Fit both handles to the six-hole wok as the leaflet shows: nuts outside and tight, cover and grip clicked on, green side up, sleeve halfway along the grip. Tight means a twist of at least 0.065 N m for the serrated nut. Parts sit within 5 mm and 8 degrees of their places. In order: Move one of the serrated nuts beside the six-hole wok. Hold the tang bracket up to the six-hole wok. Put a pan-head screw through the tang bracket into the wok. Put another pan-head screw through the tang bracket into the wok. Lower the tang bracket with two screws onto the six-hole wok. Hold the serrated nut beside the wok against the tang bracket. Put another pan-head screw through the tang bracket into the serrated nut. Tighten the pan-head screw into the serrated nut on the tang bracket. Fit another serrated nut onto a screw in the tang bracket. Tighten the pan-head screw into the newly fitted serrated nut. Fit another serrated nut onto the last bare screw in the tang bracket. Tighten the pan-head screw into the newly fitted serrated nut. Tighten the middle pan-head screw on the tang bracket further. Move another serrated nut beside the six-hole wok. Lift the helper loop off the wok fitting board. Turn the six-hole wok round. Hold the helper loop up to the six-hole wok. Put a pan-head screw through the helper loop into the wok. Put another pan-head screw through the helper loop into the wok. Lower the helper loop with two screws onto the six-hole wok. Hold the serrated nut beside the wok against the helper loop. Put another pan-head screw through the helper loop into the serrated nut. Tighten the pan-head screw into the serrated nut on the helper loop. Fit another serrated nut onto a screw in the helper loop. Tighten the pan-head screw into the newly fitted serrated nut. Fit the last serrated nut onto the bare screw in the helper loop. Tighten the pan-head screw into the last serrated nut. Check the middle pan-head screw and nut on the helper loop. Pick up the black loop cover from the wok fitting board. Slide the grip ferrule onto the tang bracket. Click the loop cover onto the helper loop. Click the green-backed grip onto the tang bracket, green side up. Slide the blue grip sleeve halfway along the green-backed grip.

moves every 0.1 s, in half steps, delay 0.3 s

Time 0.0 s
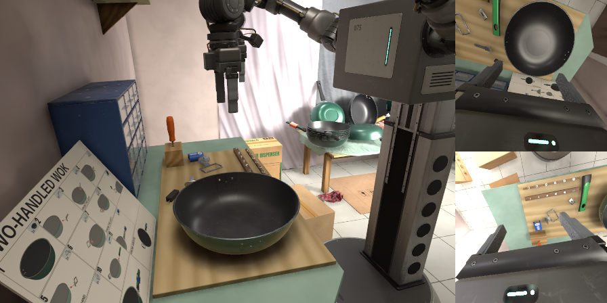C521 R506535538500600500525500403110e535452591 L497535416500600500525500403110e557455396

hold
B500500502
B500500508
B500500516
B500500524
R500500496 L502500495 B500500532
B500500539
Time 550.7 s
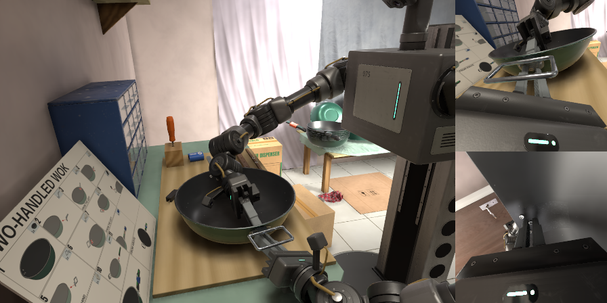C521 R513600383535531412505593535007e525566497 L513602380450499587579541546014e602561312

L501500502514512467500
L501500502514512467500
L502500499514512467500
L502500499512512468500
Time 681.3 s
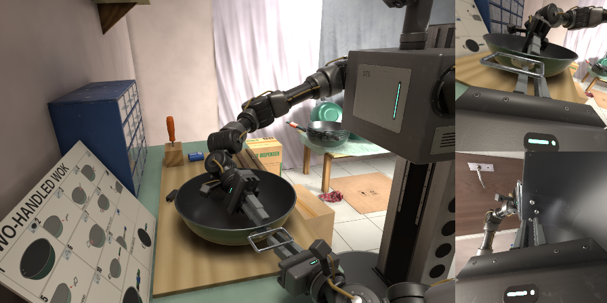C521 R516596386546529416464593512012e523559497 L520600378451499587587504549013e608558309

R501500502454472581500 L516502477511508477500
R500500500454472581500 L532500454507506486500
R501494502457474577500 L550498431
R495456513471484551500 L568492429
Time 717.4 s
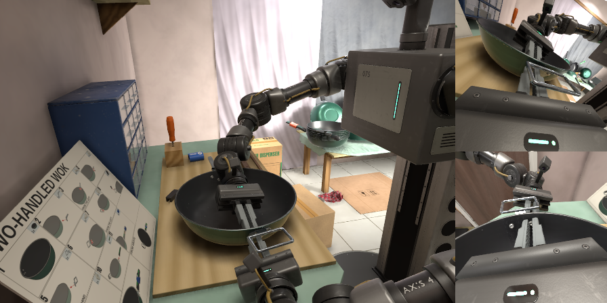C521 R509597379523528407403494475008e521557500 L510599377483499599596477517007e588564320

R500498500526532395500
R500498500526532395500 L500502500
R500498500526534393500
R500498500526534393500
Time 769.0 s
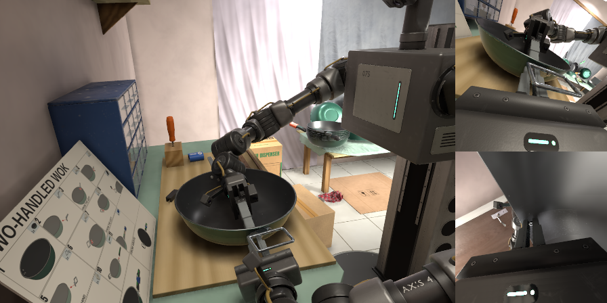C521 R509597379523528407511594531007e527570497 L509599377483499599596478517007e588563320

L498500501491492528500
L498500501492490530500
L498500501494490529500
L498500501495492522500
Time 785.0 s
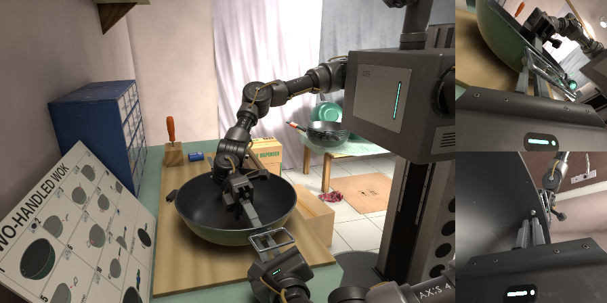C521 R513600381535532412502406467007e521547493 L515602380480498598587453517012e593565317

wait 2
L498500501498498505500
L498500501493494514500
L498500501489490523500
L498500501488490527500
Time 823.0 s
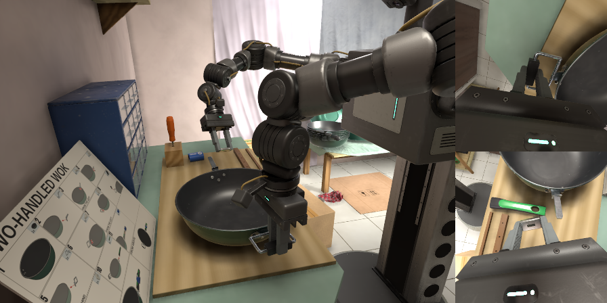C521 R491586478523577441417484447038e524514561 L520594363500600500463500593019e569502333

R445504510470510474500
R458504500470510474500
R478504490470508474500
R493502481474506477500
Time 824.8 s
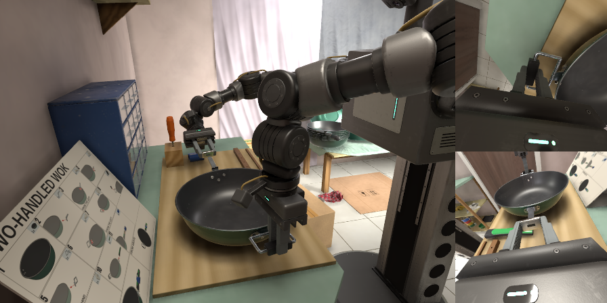C521 R478588472535529411407500464038e521543555 L520594363500600500463500593019e569502333

R500500500
hold
R500500500
R502500495
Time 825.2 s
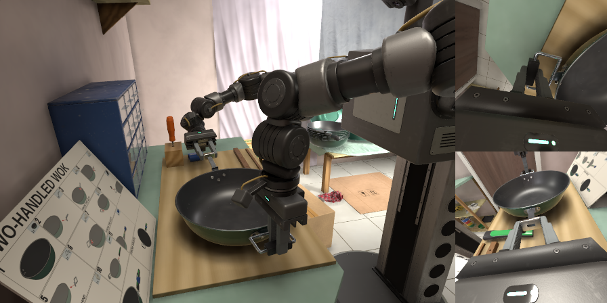C521 R479589471535529411407500464038e521544554 L520594363500600500463500593019e569502333

R503502492
R503502492
R503504492
hold
hold
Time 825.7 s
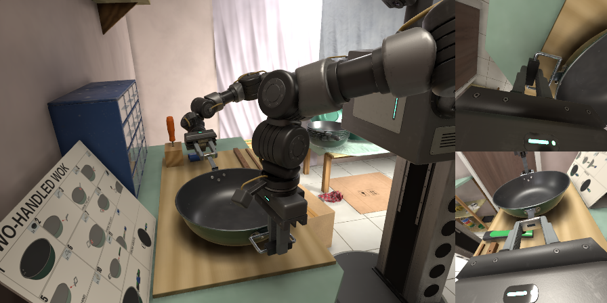C521 R479589470535529411407500464038e521544554 L520594363500600500463500593019e569502333

R501502497 L500502500
R499500503
hold
R498502501
R502502499 L500502500
R503502497
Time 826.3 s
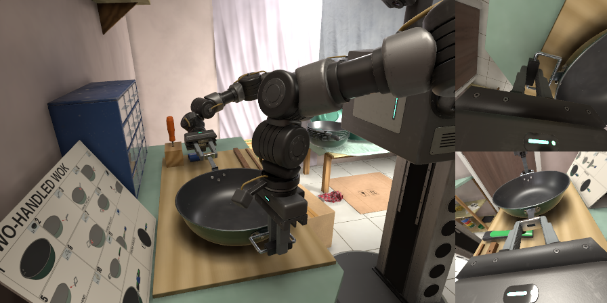C521 R479589470535529411407500464038e521544554 L520595363500600500463500593019e569502333

R503502497
R502502495
hold
hold
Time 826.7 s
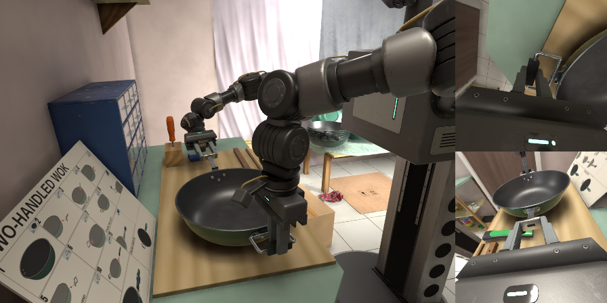C521 R479589470534529411407500464038e521544554 L520594363500600500463500593019e569502333

R500500500
R499498503
R499496503
R500496500
R502498495
R503500492
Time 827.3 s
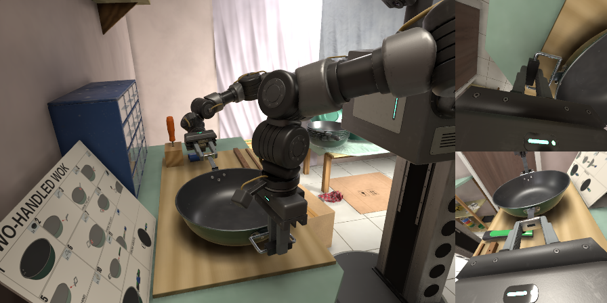C521 R479589470535529411407500464038e521544554 L520595363500600500463500593019e569502333

hold
hold
R500500500
R499500503
R498502505
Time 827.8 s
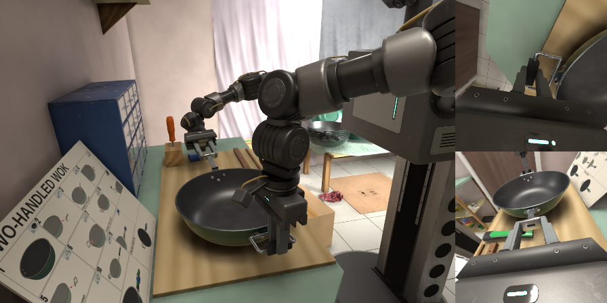C521 R479589470534529411407500464038e521544554 L520594363500600500463500593019e569502333

R499506503
R501506497
R504504494
hold
hold
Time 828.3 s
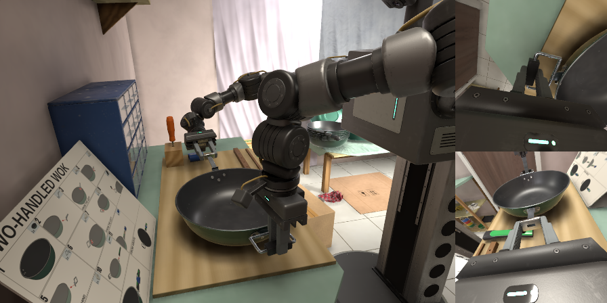C521 R479589471535529411407500464038e521544554 L520594363500600500463500593019e569502333

hold
R500500500
R499498503
R498494501
R499490498
R502492495
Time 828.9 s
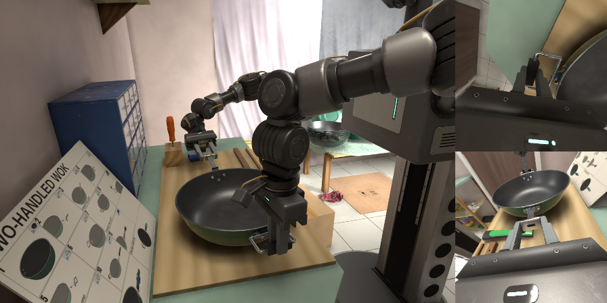C521 R479590470534529411407500464038e521544554 L520594363500600500464500593019e569502333

R504498494
hold
hold
R500500500
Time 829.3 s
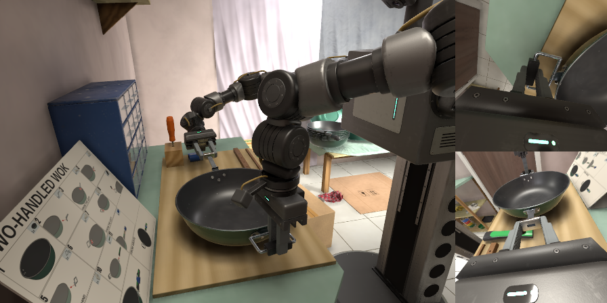C521 R479588470535529411407500464038e521544554 L520594363500600500464500593019e569502333

R499500503
R498506505
R498510505
R500510500
R502506495
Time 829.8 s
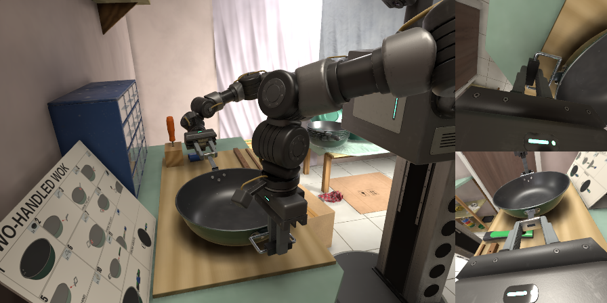C521 R479588470535529411407500464038e521544555 L520595363500600500464500593019e569502333

R502502495
hold
hold
R500500500
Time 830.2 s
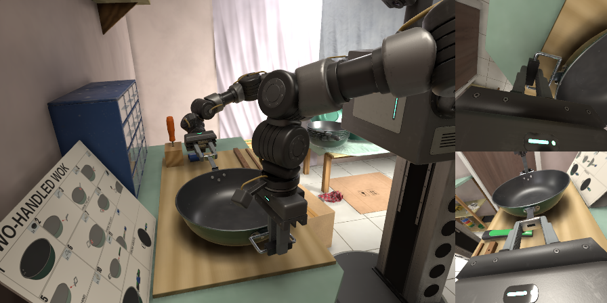C521 R479590470534529411407500464038e521544554 L520594363500600500463500593019e569502333

R499498503
R501492502
R501486497
R502488495
R503496492
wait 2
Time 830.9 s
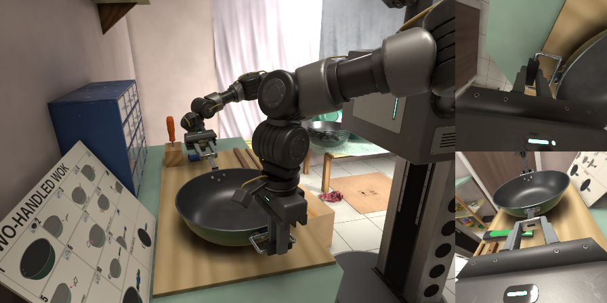C521 R479589470535529411407500464038e521544555 L520594363500600500464500593019e569502333

R500500500
R497500503
R495504504
R494506501
R498506496
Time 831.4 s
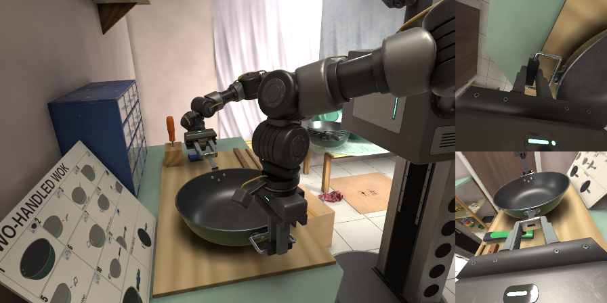C521 R479588470535529411407500464038e521544555 L520595363500600500464500593019e569502333

R499504494
R500502496
hold
hold
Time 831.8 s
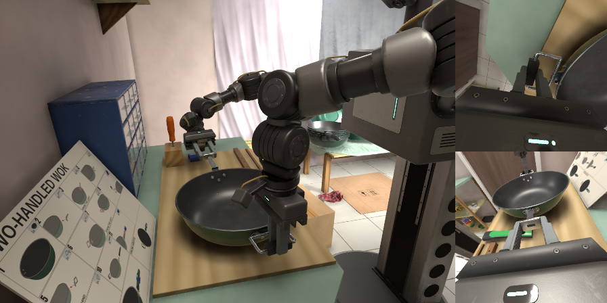C521 R478589470535529411407500464038e520544553 L520595363500600500463500593019e569502333

R500500500
R500500504
R503500507
R509498505
R509500500
R506502495
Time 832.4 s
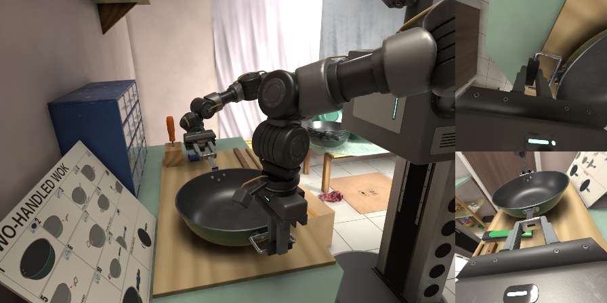C521 R478589470535529411407500464038e520544553 L520595363500600500463500593019e569502333

hold
hold
R500500500
R497498503
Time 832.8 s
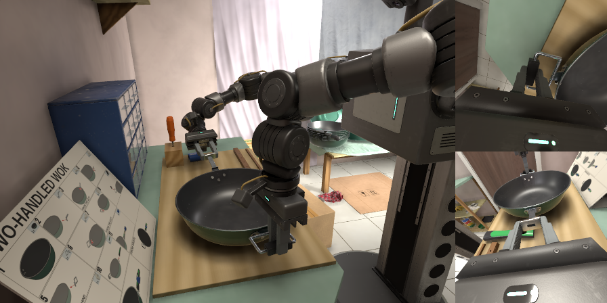C521 R480589470535529411407500464038e521544555 L520594363500600500463500593019e569502333

R492500502
R488502499
R495504494
R498502492
R502502495
hold
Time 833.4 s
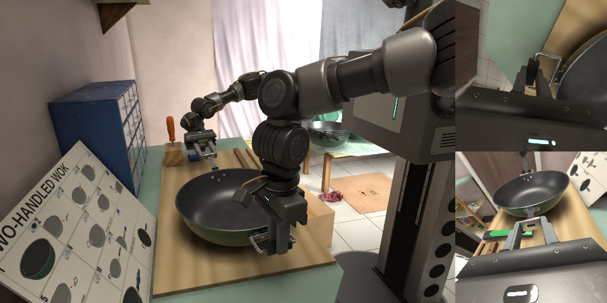C521 R479589471535529411407500464038e520544554 L520595363500600500463500593019e569502333

hold
R500500500
R500498504
R503498505
R507498506
R509500500
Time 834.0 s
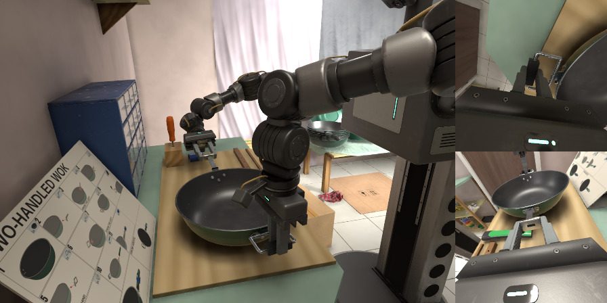C521 R478589470535529411407500464038e520544553 L520595363500600500463500593019e569502333

R506502495
hold
R501502497
hold
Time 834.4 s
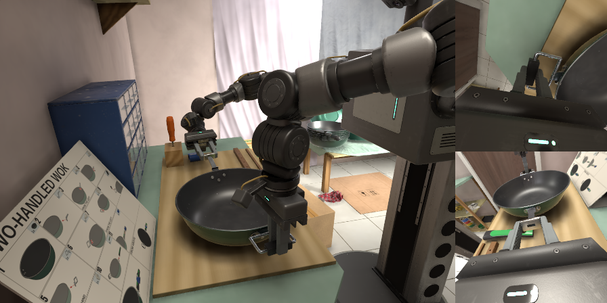C521 R479589471535529411407500464038e521544555 L520595363500600500463500593019e569502333

hold
R500500500
R497498503
R494496501
R489496496
R494498492
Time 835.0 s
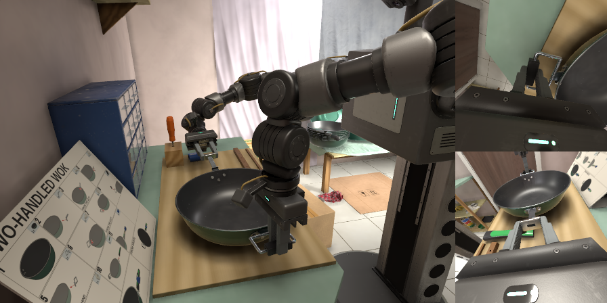C521 R480589470535529411407500464038e521544555 L520595363500600500463500593019e569502333

R500500491
hold
hold
R500500500
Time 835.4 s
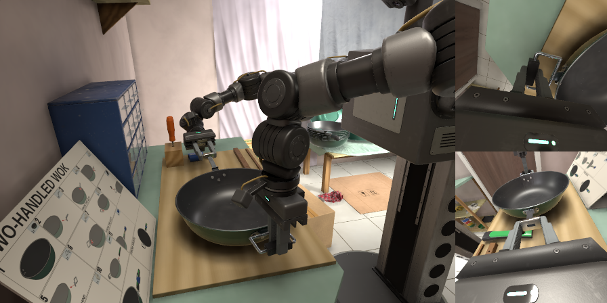C521 R478589470535529411407500464038e520544553 L520595363500600500463500593019e569502333

R500498504
R503498507
R508500507
R509502500
R506502495
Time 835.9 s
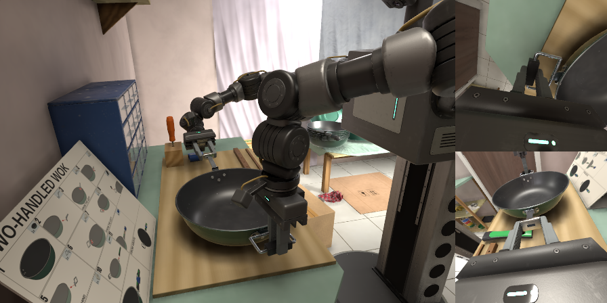C521 R478588470535529411407500464038e520544554 L520595363500600500464500593019e569502333

R502500495
hold
hold
R500500500
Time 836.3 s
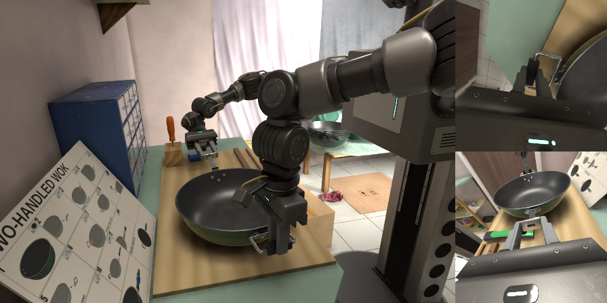C521 R480589470535529411407500464038e521544555 L520595363500600500463500593019e569502333

R496498506
R493500508
R492500506
hold
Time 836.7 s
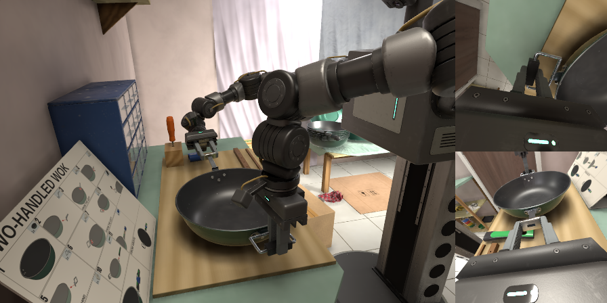C521 R480589470535529411407500464038e521544555 L520595363500600500464500593019e569502333

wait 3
L500500500
hold
hold
R500500500
hold
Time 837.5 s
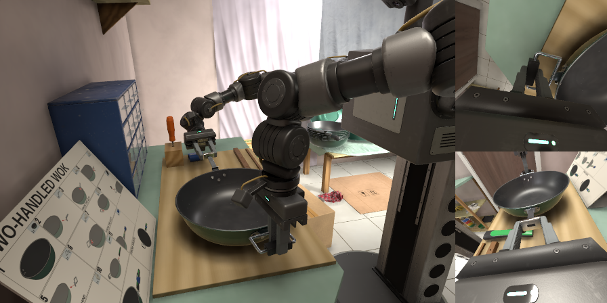C521 R479589471535529411407500464038e521543555 L520594363500600500464500593019e569502333

hold
hold
R503500501
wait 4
R501500497
R502500495
R502502495
hold
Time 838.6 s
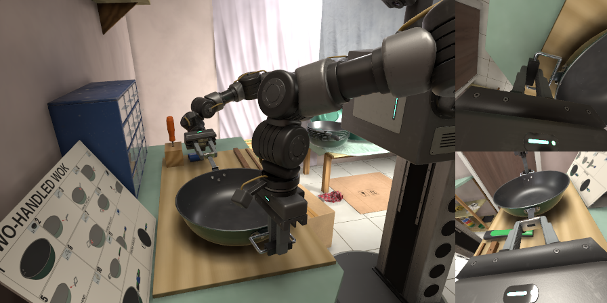C521 R479589471535529411407500464038e521544555 L520594363500600500464500593019e569502333

R501500497
R502500495
R502502495 L500500500500502500500
R500500500 L500500500500500500500
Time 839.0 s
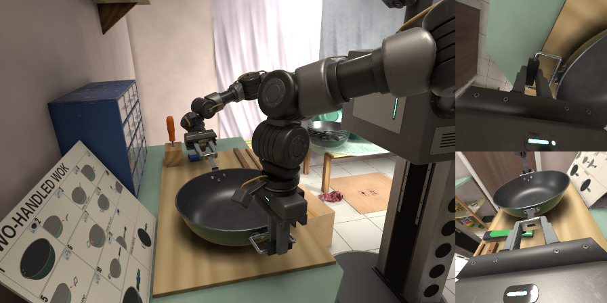C521 R479589470535529411407500464038e521544555 L520594363500600500464500593019e569502333

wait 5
R499498503
hold
R499496503
hold
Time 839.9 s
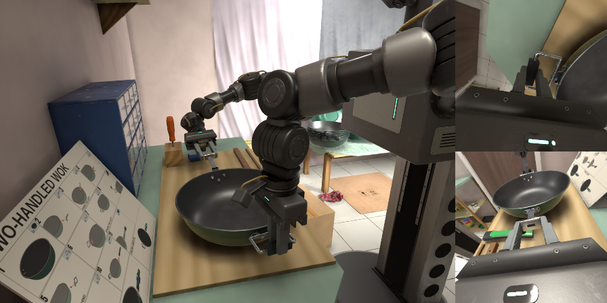C521 R479589470535529411407500464038e521544555 L520594363500600500464500593019e569502333

hold
hold
hold
hold
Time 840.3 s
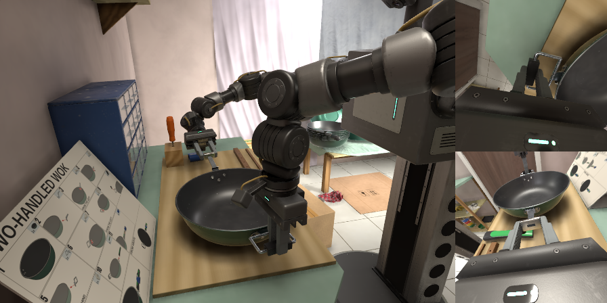C521 R479588470535529411407500464038e521543555 L520594363500600500464500593019e569502333

R502500499
hold
R503500497
hold
R502500495
hold
R502502495
hold
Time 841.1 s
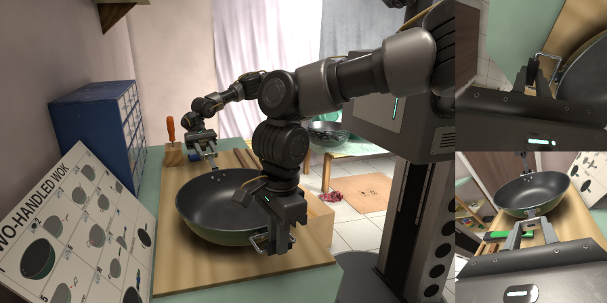C521 R479588470535529411407500464038e521544555 L520595363500600500464500593019e569502333

R502502495
R503500497
R503500497
R503500497
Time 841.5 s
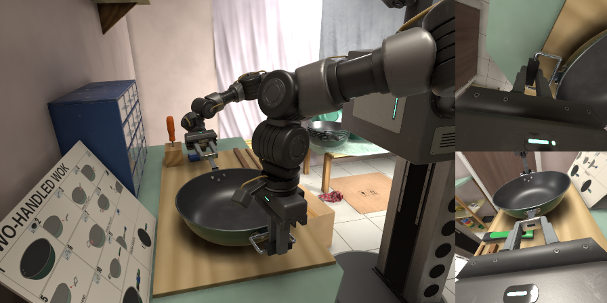C521 R480589469535529411407500464038e521544555 L520595363500600500464500593019e569502333

R502502495
hold
hold
hold
